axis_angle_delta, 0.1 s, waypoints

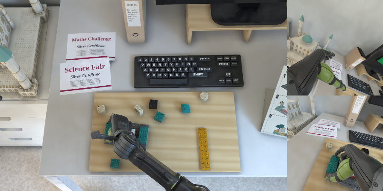R 468 18 46, 5 42 -90, 99 -14 -1, 48, tips 17 3 124, 17 89 125, 7 44 68, -10 40 59, -22 40 54. L 497 328 391, 40 -83 -38, -89 -45 6, 96, tips 15 12 123, 21 -106 124, 4 -106 125, -13 -107 122, -28 -104 102. Base. Camera 5 -183 1395, 41 5 -91, 2 -100 -5

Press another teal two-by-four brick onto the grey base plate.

right position: 0.1 0.0 0.6; rotation: 0.00 -0.03 1.00 0.9; gripper: 4.6; thumb: -0.2 0.2 0.0; index: -0.1 -0.1 0.0; middle: 0.0 0.0 0.6; ring: 0.0 0.0 0.4; little: 0.1 -0.1 0.4
left position: 0.0 0.0 0.0; rotation: 0.76 -0.64 0.06 0.1
base: 0.1 0.0 0.1
